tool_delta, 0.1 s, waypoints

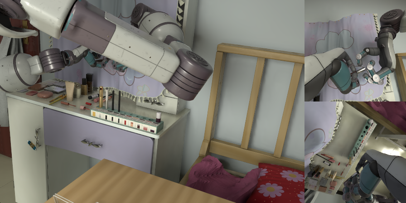R -160 279 1331, -81 39 44, 27 91 -31, 14, tips 24 34 133, 26 82 135, 9 54 93. L -174 289 1350, 76 49 42, -13 75 -65, 0, tips 25 -45 134, 27 -70 135, 8 -56 79. Base. Camera 551, 3 33 94, 100 -8 0

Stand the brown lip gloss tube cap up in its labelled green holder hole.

R499500499500500500492t500505500i500492500m500500500 L500500500501500500501t501489495i502511494m500500500 B500500500
